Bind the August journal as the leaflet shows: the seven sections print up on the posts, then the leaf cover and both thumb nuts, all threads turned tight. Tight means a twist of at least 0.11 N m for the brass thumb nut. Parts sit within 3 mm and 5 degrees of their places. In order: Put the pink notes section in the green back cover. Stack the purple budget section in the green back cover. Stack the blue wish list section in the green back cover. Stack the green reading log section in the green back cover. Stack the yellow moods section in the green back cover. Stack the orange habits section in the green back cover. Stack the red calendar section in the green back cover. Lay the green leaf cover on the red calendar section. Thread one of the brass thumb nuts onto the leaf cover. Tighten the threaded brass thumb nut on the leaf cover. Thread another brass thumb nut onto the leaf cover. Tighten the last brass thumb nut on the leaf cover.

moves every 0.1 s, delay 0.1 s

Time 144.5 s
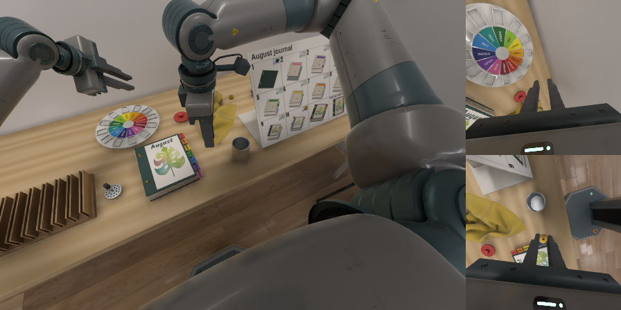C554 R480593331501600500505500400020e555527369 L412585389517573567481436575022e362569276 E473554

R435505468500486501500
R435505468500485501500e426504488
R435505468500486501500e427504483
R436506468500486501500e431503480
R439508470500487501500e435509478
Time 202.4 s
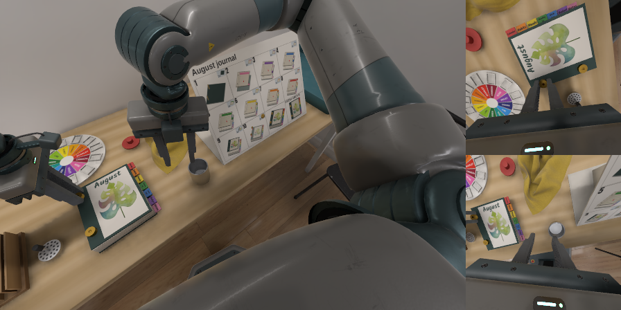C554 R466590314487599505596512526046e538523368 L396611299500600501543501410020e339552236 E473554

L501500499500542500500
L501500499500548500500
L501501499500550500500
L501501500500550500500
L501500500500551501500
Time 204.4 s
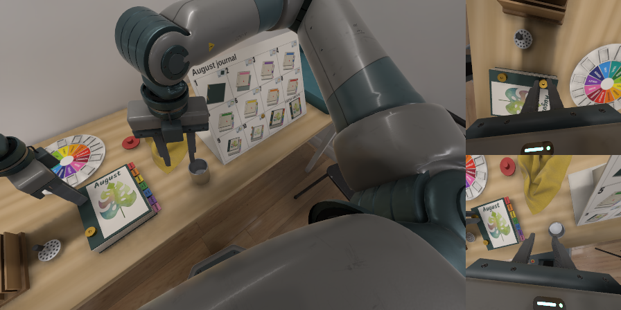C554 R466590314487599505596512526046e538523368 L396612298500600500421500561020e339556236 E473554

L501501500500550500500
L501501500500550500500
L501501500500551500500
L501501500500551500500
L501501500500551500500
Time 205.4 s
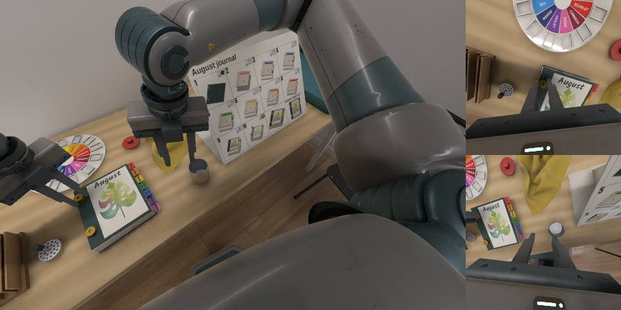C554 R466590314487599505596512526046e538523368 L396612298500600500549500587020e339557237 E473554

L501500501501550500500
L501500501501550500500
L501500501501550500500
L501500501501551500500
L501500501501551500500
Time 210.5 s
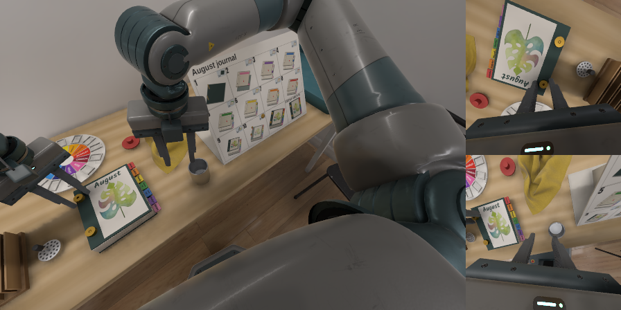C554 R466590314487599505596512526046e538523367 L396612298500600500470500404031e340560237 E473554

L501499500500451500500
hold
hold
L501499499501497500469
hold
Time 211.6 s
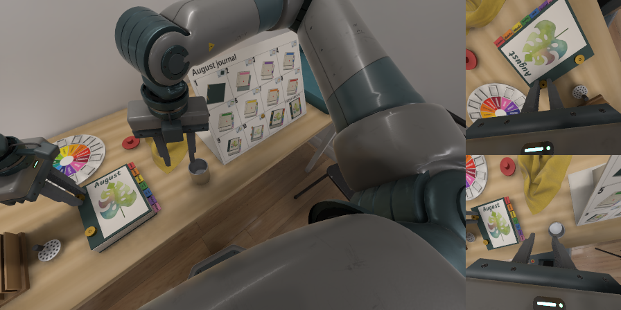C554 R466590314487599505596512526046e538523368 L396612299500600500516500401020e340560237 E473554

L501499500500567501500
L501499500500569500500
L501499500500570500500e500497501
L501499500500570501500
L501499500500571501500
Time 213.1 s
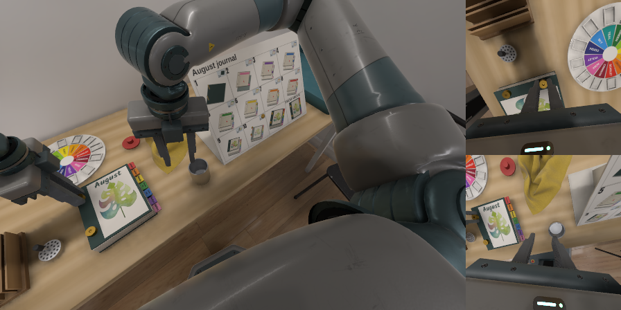C554 R466590314487599505596511526046e538523368 L396612299500600500450500587020e340559237 E473554

L502499500500571500500
L502499499500571500500e499498499
L502499499500571500500
L502499499500571500500
L502499499500570500500
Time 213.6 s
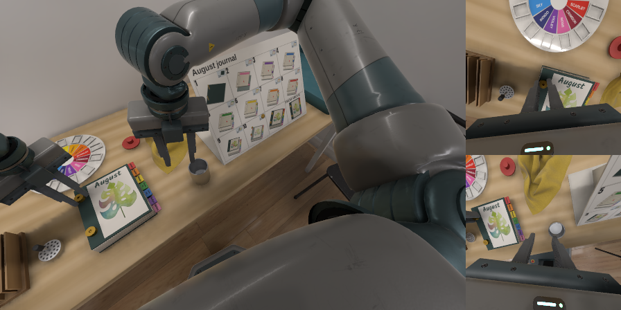C554 R466590314487599505596511526046e538523368 L396612299500600500555500584020e340559237 E473554

L502499499500570500500
L502499499500570500500
L502499499500571500500
L502499499500571500500e500497501
L502499499500567500500
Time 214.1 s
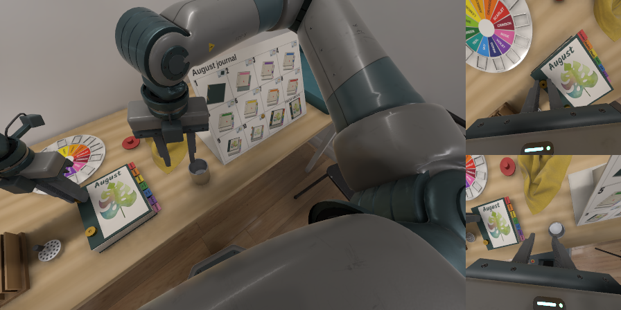C554 R466590314487599505596511526046e538523367 L396612299500600500600500500020e340559236 E473554

L502499499500549500500
hold
hold
hold
hold
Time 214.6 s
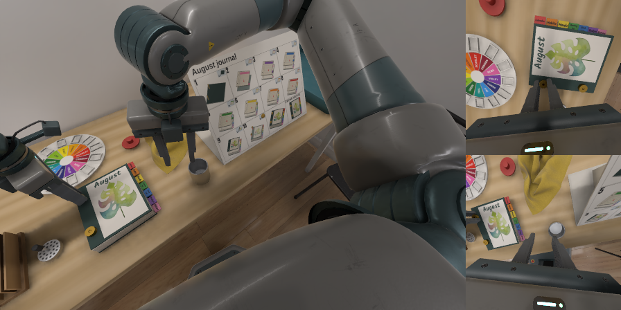C554 R466590314487599505596511526046e538523367 L396612299500600500581500442020e340557236 E473554

hold
L501499499500478500512
L501499499500455500500
L501499500500438500500
L501499500500432500500
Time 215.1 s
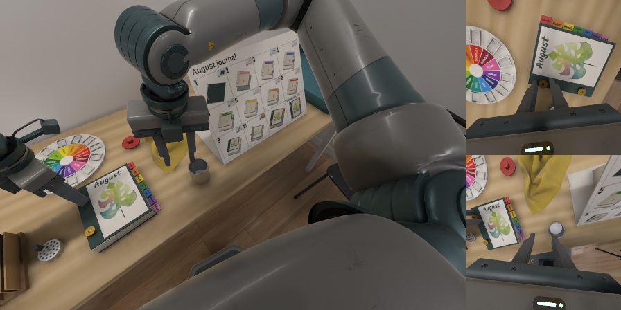C554 R466590314487599505596512526046e538523367 L396612298500600500590500457032e340558236 E473554

L501499500500431500500
L501499499500430500500
L501499499500429500500e500500500
L501499499500429500500
L501499500500429501500
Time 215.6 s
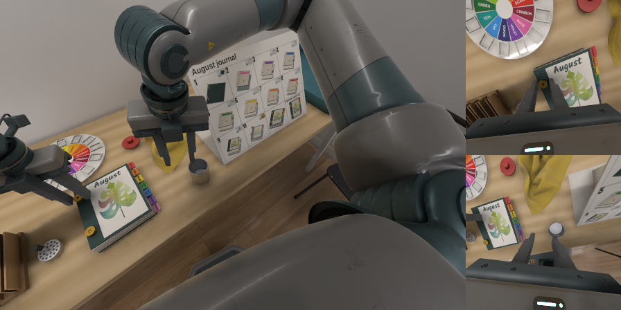C554 R466590314487599505596512526046e538523367 L396612298500600500586500551032e340559236 E473554

L501499500500430500500
L501499500500430500500
L501498499500430500500
L501498499500429500500e500498501
L501499499500429500500
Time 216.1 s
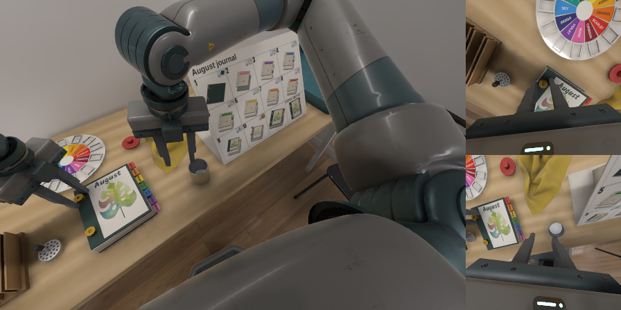C554 R466590314487599505596512526046e538523367 L396612299500600500505500600032e340559236 E473554

L501499500500429500500
L501499500500430500500
L501499500500430500500
L501499499500430500500
L501499499500429500500
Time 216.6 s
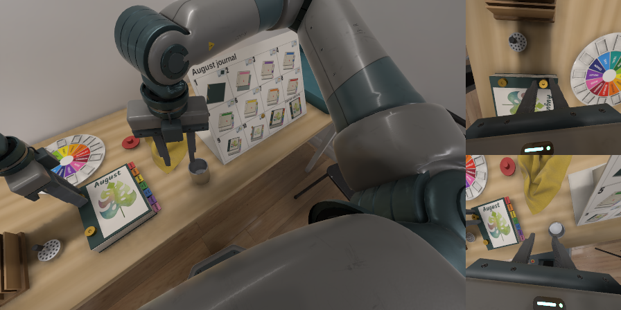C554 R466590314487599505596512526046e538523367 L396612299500600500425500566032e340559237 E473554

L501499499500429500500
L502499500500429500500e499499500
L502499500500430500500
L501499500500430500500
L501499500500430500500
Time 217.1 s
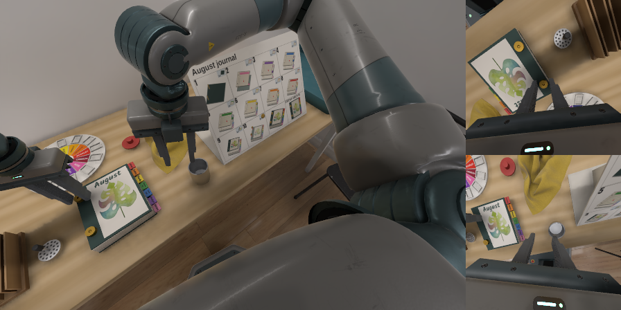C554 R466590314487599505596512526046e538523367 L396612298500600500407500463032e340559237 E473554

L501499499500429500500
L501499499501429500500
L501499499501429500500
L501499499500433500500e499499499
L502499500500452500500
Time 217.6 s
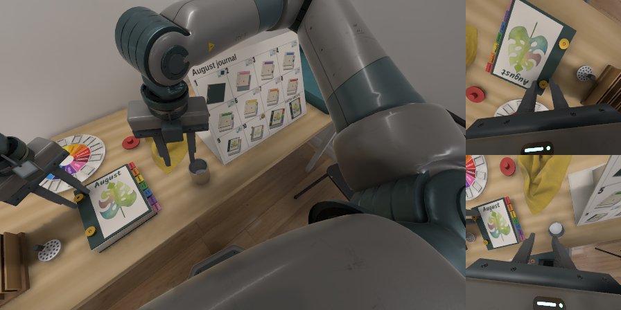C554 R466590314487599505596512526046e538523367 L396612298499600500480500402032e340560237 E473554

L501499500500473500500
hold
L501499500500497500469
hold
L501499499500500500500
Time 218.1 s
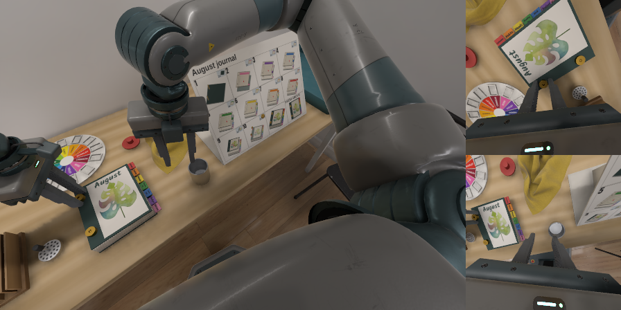C554 R466590314487599505596512526046e538523368 L396612299500600500523500403020e340559237 E473554

hold
L501499499500504500500
L501499499500522500500
L501499499500543500500
L501499499500559500500
L501499500500567500500
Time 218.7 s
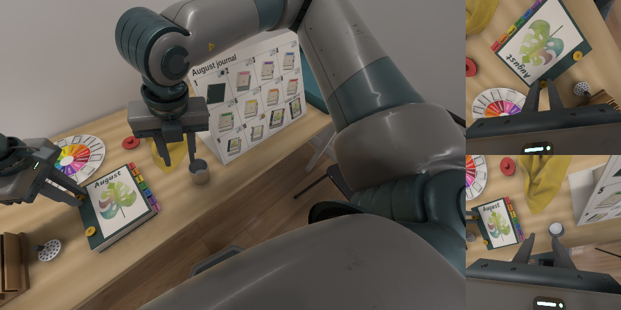C554 R466590314487599505596512526046e538523367 L396612298500600500503500400020e340559237 E473554

L501499500500569500500
L501499500500570500500
L501499500500570500500
L501499500500571500500e500498501
L501499500500571500500
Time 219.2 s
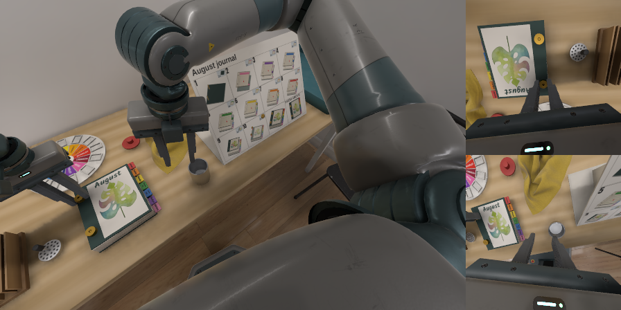C554 R466590314487599505596512526046e538523368 L396612299500600500426500433020e340560237 E473554

L501499500500571501500
L501499500500571501500
L502499500500570501500
L502499500500570500500
L502499500500571500500e500498501
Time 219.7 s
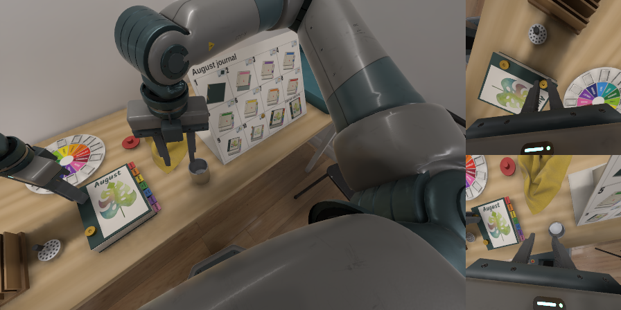C554 R466590314487599505596511526046e538523368 L396612299500600500406500535020e340559237 E473554

L502499500500571500500
L502499500500571500500
L502499499500570500500
L502499499500571500500
L502499499500571500500
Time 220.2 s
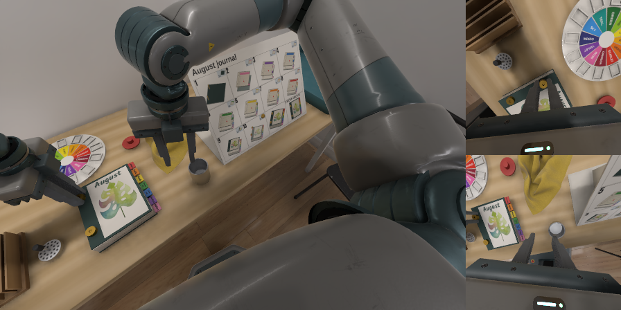C554 R466590314487599505596511526046e538523368 L396612299500600500469500595020e340559237 E473554

L502499499500571500500
L502499499500570500500e499498499
L502499499500570500500
L502499499500571500500
L502499499500571500500
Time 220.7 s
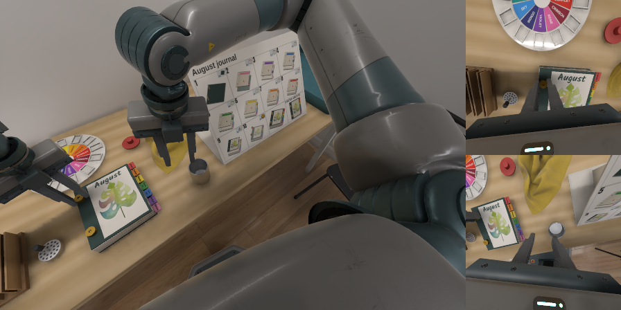C554 R466590314487599505596511526046e538523367 L396612299500600500570500571020e340558237 E473554

L502499499500571500500
L502499499500571500500
L502499499500571500500
L502499499500567500500e501497502
L501499499500548500500
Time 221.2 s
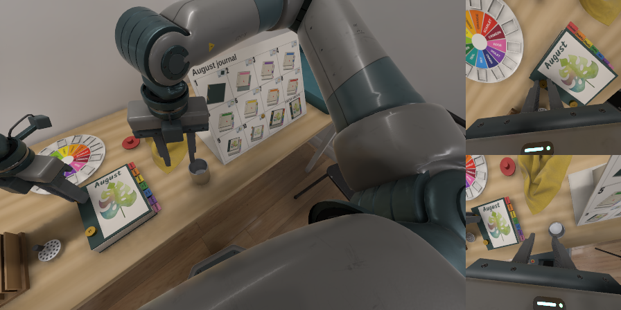C554 R466590314487599505596511526046e538523367 L396612299500600500598500480020e340559236 E473554

L501499499500527500500
hold
hold
hold
hold
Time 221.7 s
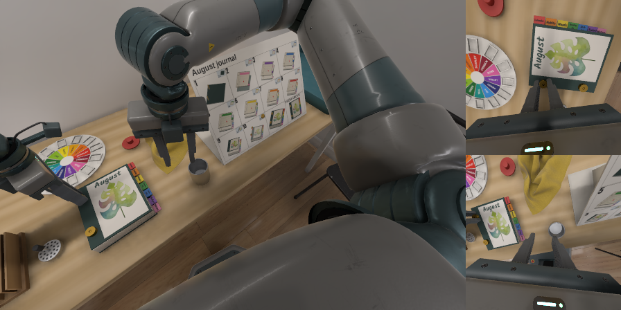C554 R466590314487599505596512526046e538523367 L396613299500600500581500441020e340558236 E473554

L501499499500478500511
L501499499500456500500
L501499500500439500500
L501499500500432500500
L501499500500430500500
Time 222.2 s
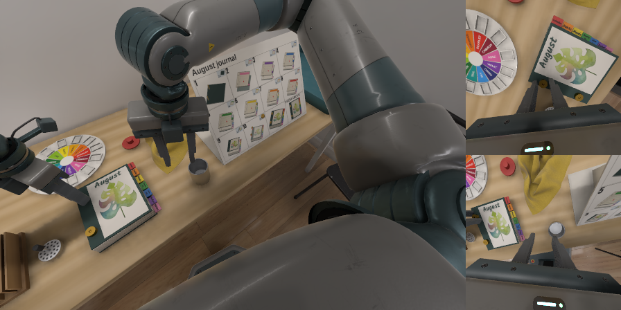C554 R466590314487599505596512526046e538523368 L396613298500600500597500474031e340558236 E473554

L501499500500430500500
L502499499500430500500e500500501
L502498499500429500500
L501498499500429500500
L501498500500429500500
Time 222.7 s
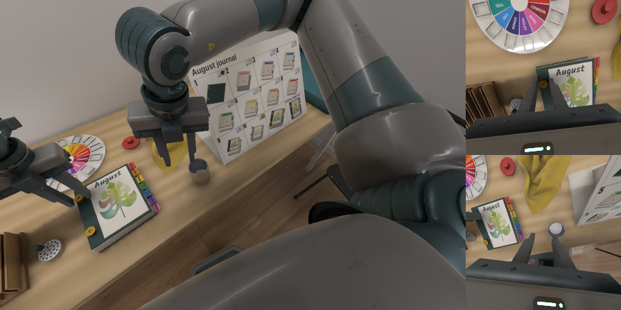C554 R466590314487599505596512526046e538523368 L396612298500600500575500567031e340559236 E473554

L501499500500430500500
L501499500500430500500
L501499499500430500500e501500502
L501499499500429500500
L501499499500429500500
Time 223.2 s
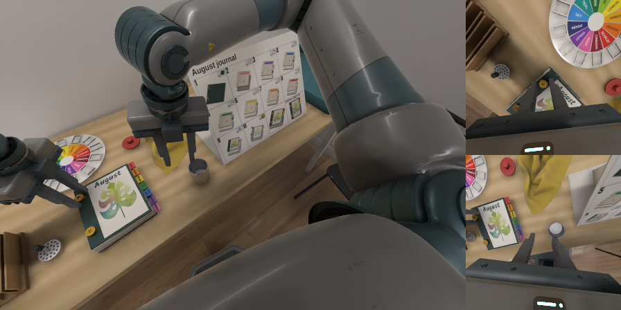C554 R466590314487599505596512526046e538523367 L396612299500600501485499599031e340559236 E473554

L501499500500429500500
L501499500500430500500
L501499500500430500500e501499503
L501499499500429500500
L501499499500429500500
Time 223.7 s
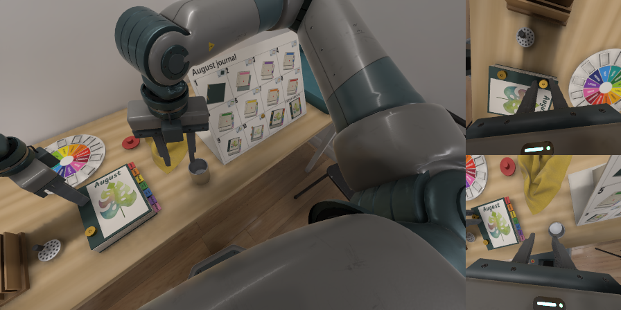C554 R466590314487599505596512526046e538523367 L396612299500600501413499550031e340559237 E473554

L501499499500429500500
L501499500500430500500
L502499500500430500500
L502499500501430500500
L502499499501429500500e500499500
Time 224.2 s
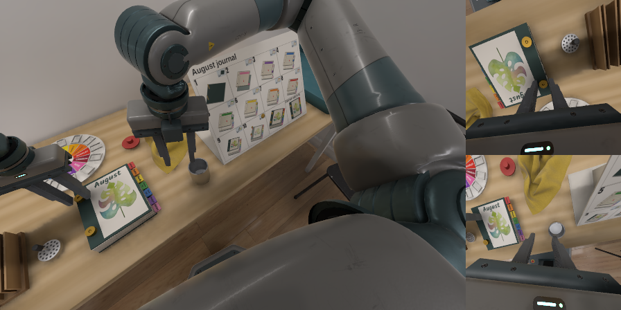C554 R466590314487599505596512526046e538523367 L396612299499600500416499446031e340559237 E473554

L501499499501429500500
L501499499500429499500
L501499500500433499500
L501499500500452500500
L501499500500473500500
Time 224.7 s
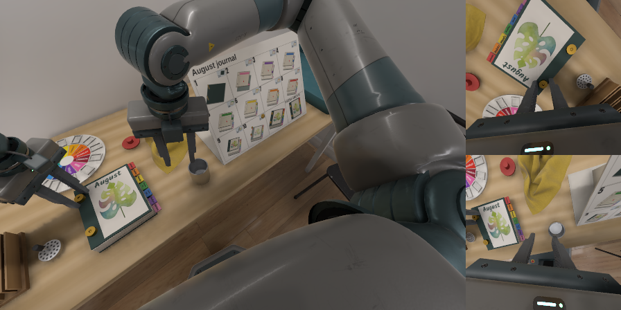C554 R466590314487599505596512526046e538523368 L396612299500600500500500400031e340560237 E473554

hold
L501499499500497500470
hold
hold
hold
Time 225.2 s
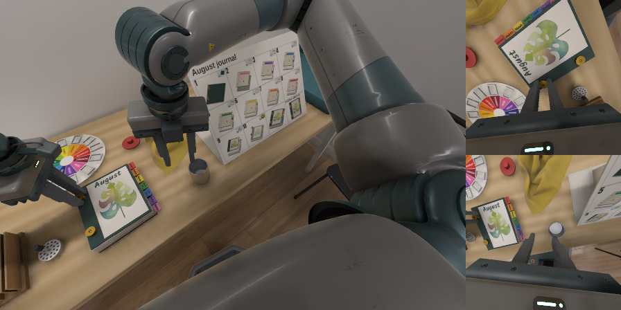C554 R466590314487599505596512526046e538523368 L396612299500600500523500403020e340560237 E473554

L501499499500503500500
L501499499500522500500
L501499499500543500500
L501499499500560500500
L501499499500567500500e500496501
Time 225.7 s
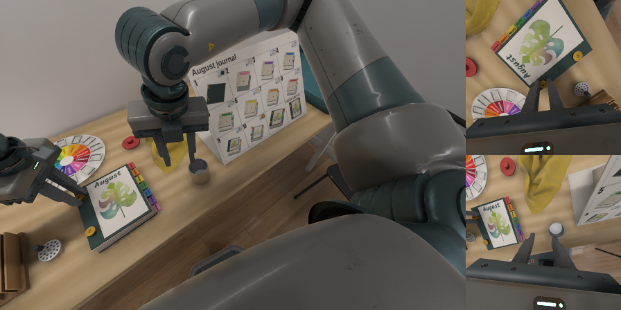C554 R466590314487599505596512526046e538523367 L396612298500600500503500400020e340560237 E473554

L501499500500569501500
L501499500500570501500
L501499500500570500500
L501499500500571500500
L501499500500571500500
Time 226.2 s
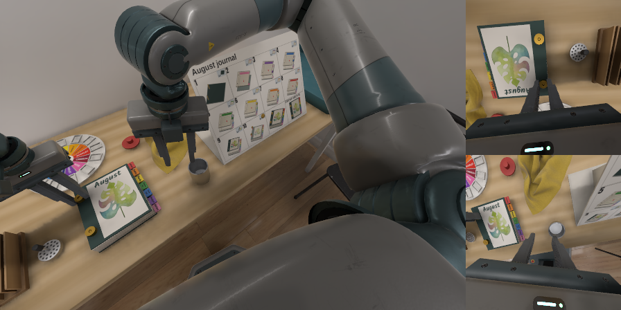C554 R466590314487599505596512526046e538523368 L396612299500600500420500440020e340559237 E473554

L501499500500571500500
L501499500500570500500
L501499500500570500500e500497501
L502499500500571500500
L502499500500571500500
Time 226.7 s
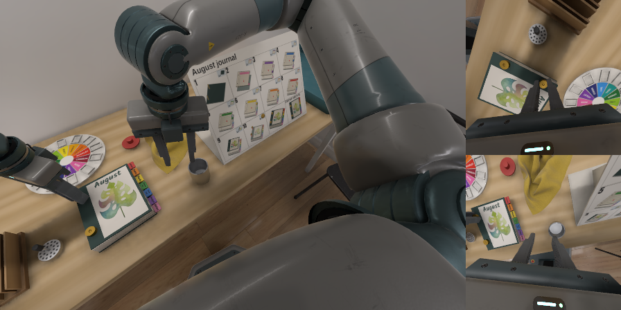C554 R466590314487599505596512526046e538523368 L396612299500600500406500535020e340559237 E473554

L502499500500571500500
L502499500500571500500
L502499500500571500500
L502499500500570500500
L502499499500570500500
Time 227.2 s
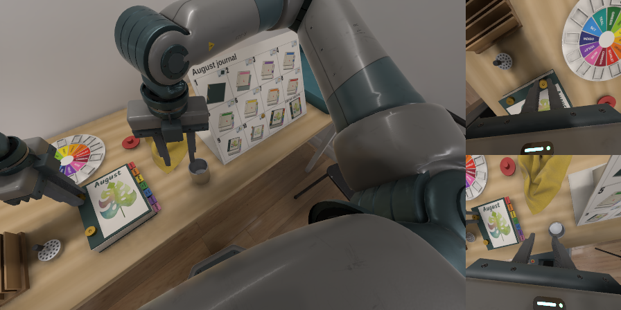C554 R466590314487599505596511526046e538523368 L396612299500600500479500598020e340559237 E473554

L502499499500570500500e500499500
L502499499500571500500
L502499499500571500500
L502499499500571500500
L502499499500571500500
